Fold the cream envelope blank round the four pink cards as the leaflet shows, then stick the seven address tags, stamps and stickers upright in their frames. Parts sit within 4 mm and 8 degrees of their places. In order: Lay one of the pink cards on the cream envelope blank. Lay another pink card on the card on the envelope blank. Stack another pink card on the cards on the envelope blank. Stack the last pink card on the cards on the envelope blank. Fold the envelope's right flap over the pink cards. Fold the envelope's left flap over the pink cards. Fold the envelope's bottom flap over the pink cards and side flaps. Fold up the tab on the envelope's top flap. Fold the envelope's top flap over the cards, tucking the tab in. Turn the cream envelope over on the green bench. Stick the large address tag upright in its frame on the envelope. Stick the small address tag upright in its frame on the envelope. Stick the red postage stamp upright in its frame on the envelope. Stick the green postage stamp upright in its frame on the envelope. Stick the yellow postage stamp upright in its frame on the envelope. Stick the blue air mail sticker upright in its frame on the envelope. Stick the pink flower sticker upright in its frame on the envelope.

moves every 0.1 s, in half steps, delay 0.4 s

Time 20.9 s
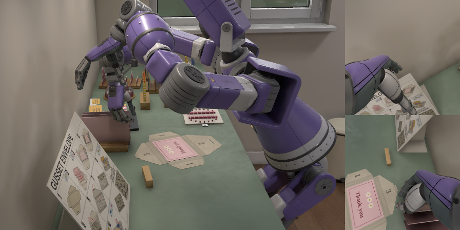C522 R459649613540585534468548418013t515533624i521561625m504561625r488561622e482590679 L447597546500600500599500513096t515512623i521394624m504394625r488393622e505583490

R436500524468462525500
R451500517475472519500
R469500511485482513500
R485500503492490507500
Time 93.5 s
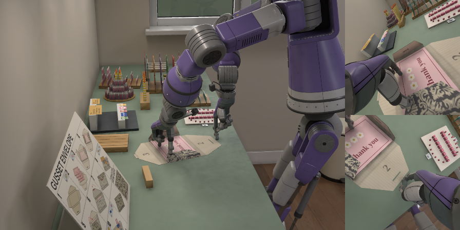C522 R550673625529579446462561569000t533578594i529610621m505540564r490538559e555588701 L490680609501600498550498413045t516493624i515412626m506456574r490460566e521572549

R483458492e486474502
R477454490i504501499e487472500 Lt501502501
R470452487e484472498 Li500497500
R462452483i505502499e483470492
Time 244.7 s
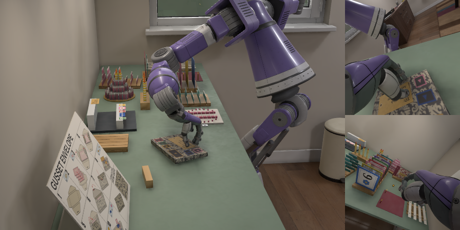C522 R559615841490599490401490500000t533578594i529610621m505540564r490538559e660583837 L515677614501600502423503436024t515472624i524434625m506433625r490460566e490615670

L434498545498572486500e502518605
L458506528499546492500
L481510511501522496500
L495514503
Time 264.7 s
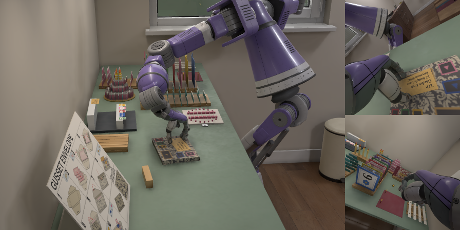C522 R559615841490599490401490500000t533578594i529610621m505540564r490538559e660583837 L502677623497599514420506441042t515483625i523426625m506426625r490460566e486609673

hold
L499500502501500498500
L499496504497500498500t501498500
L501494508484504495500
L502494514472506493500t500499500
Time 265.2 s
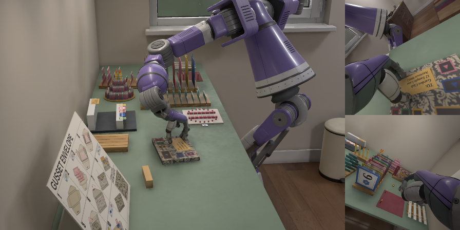C522 R559615841490599490401490500000t533578594i529610621m505540564r490538559e660583837 L501677623497599515419506441042t515482624i523426625m506426625r490460566e486608672

L502496517466506491500
L501498516465506490500t499500500
L500500513468506493500
L501502511474506495500
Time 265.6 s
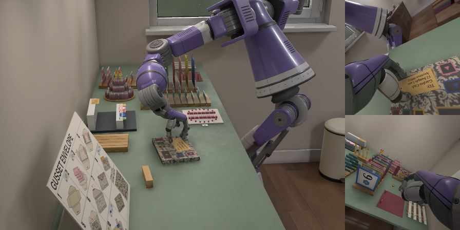C522 R559615841490599490401490500000t533578594i529610621m505540564r490538559e660583837 L501676624499600507418503443040t516481624i523426625m506426625r490460566e485608676

L501506506
L500506503
L501504498
hold
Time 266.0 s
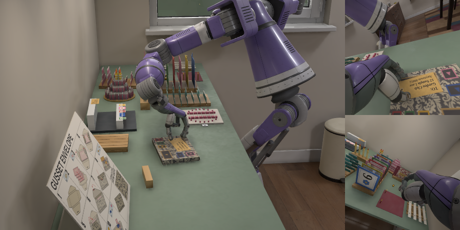C522 R559615841490599490401490500000t533578594i529610621m505540564r490538559e660583837 L502676626504598483416494446040t515480624i523426625m506426625r490460566e483612692

hold
hold
L500504500
L500506500
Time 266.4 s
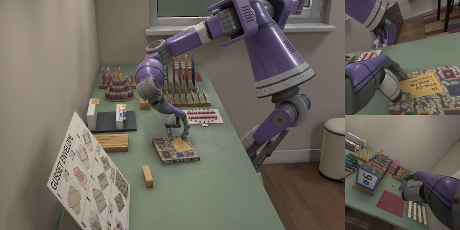C522 R559615841490599490401490500000t533578594i529610621m505540564r490538559e660583837 L502677626505598480415493447040t515480624i523426625m506426625r490460566e484613696

L500510500
Lm500499501
hold
L497508500
Lm500497502
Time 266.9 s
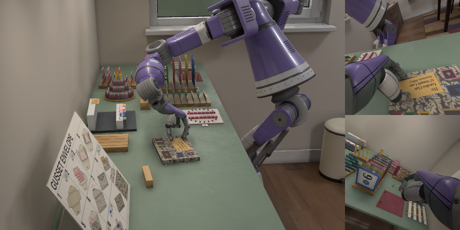C522 R559615841490599490401490500000t533578594i529610621m505540564r490538559e660583837 L502677626505598480415494447039t515480624i523426625m506427624r490460566e484613696

L497510500m499497503
L496510499
L494510498
L492510497m499496503
L491510498
L491510498m500497503
L491510498
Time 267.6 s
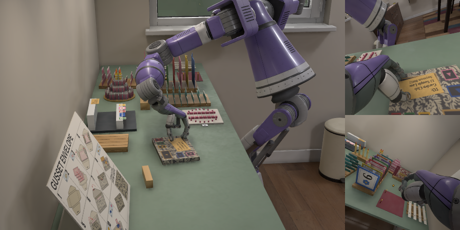C522 R559615841490599490401490500000t533578594i529610621m505540564r490538559e660583837 L502677626506598480415494447039t515480624i523426625m506427624r490460566e484614695

L491510498
L491512498
L490512497m499500502
L490510497m499501502
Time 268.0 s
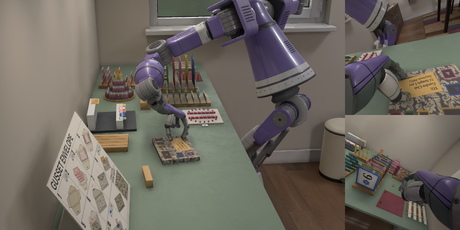C522 R559615841490599490401490500000t533578594i529610621m505540564r490538559e660583837 L502677626506598480415495447041t515480624i523426625m506424625r490460566e484614695

L490510497498500503500m499503501
L490512497m498505501
L491512498m498506500
L491510498m498508500
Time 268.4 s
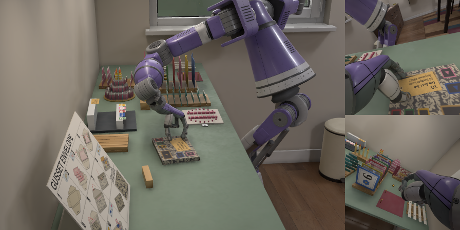C522 R559615841490599490401490500000t533578594i529610621m505540564r490538559e660583837 L501677626506598480415495447042t515480624i523426625m507421626r490460566e484613694

Lm498509499
Lm499507499
Lm500505499
hold
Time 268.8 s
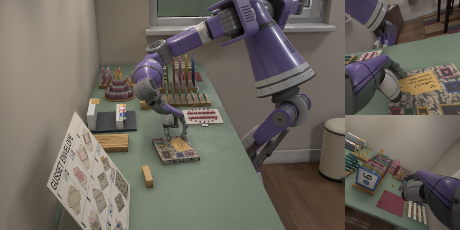C522 R559615841490599490401490500000t533578594i529610621m505540564r490538559e660583837 L500676625507598480415495447043t515480624i523426625m507420627r490460566e484613694

hold
L498508499
Lm500501501
L497510498
Lm500500501
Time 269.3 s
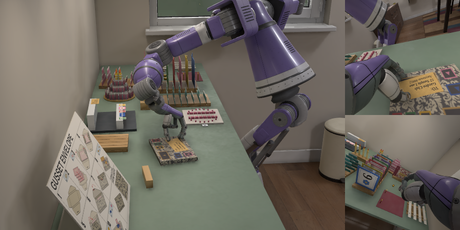C522 R559615841490599490401490500000t533578594i529610621m505540564r490538559e660583837 L499677625506598480415494447039t515481624i523426625m506428625r490460566e484613694

Lm500499501
L494510498
L494510498498500503500m500498502
L496508499495502506500
L496508499494504511500
L497508500492504514500m500499502
L497510500491502515500m500499502
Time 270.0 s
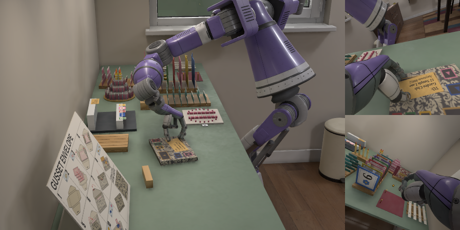C522 R559615841490599490401490500000t533578594i529610621m505540564r490538559e660583837 L499677625506598480415494447039t515480624i523426625m506427624r490460566e484613694

L496510499491502515500m500499502
L496510499491504515500m500498502
L496510499488504516500m500498503
L496510499488504519500
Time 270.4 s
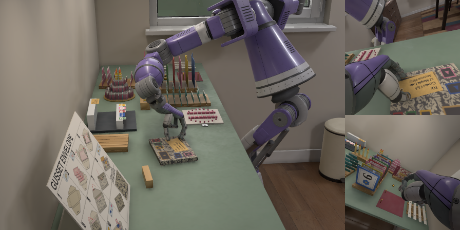C522 R559615841490599490401490500000t533578594i529610621m505540564r490538559e660583837 L499677625500597477415488449040t515480624i523426625m506426625r490460566e484613697

L496510499488504519500
L497510500488506519500
L496510502488506519500m499495503
L496510502488504519500m499494503
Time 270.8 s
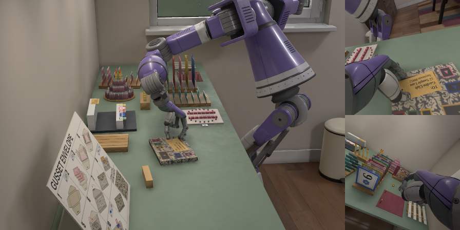C522 R559615841490599490401490500000t533578594i529610621m505540564r490538559e660583837 L499676626492596472415479451040t515480624i523426625m507426624r490460566e483612701

L496510502489504517500m499493503
L494510501492502514500m500492503
Lm500491503
Lm500490504
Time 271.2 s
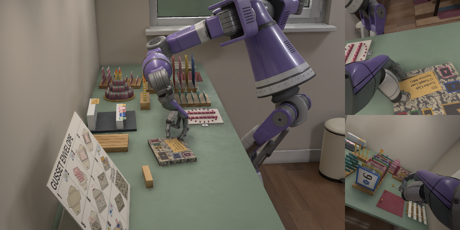C522 R559615841490599490401490500000t533578594i529610621m505540564r490538559e660583837 L499676626479591464418464457038t515480624i523426625m506429624r490460566e483612706

hold
Lm499489504
hold
Lm499488503
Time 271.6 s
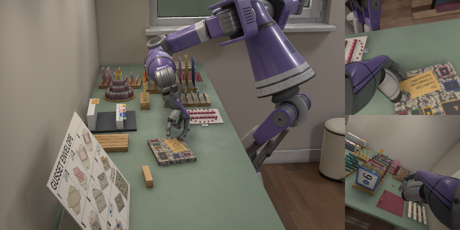C522 R559615841490599490401490500000t533578594i529610621m505540564r490538559e660583837 L500675626471587460420455460038t515480624i523426625m506429625r490460566e484611709

L493510499
L493504499m499487503
L496492499
L499476502
L508452506m500491501
L515430509m501502499
L524414511m501508498
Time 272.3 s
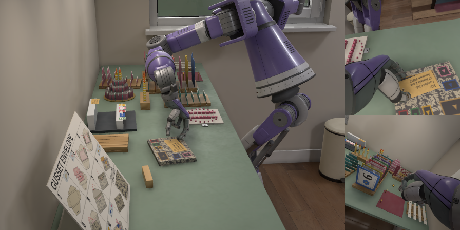C522 R559615841490599490401490500000t533578594i529610621m505540564r490538559e660583837 L499674626471587460420455460040t515480624i523426625m506426626r490460566e484611709

L526406512m501509498
L526404512
L527400514m500503499
L529404512
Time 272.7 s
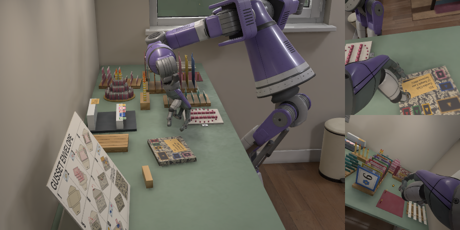C522 R559615841490599490401490500000t533578594i529610621m505540564r490538559e660583837 L501663627470587460421454460044t515480624i523426625m506418627r490460566e482607710

L526412512
L518434509
L513454505
L509476502
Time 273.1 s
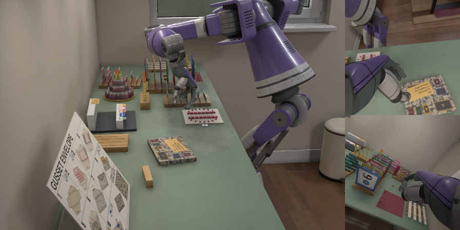C522 R559615841490599490401490500000t533578594i529610621m505540564r490538559e660583837 L507642630470586460421454460040t515481624i523426625m507425625r490460566e480599712

L503490500
hold
hold
hold
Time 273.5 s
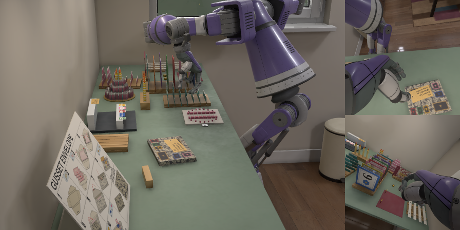C522 R559615841490599490401490500000t533578594i529610621m505540564r490538559e660583837 L511630632470586460421454460040t515481624i523426625m506426625r490460566e479593711

B496501502
B486504507
B472507514
L505502494 B460510520
B450512525
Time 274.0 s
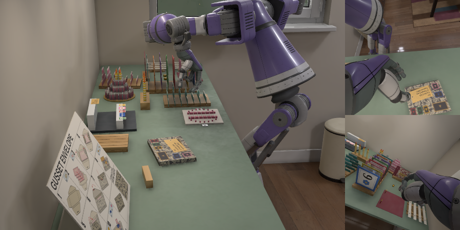C522 R559615841490599490401490500000t533578594i529610621m505540564r490538559e660583837 L511629632470587460421454460040t515481624i523426625m506426625r490460566e479592710

B442514528
B438515530
B436515531
B438514530
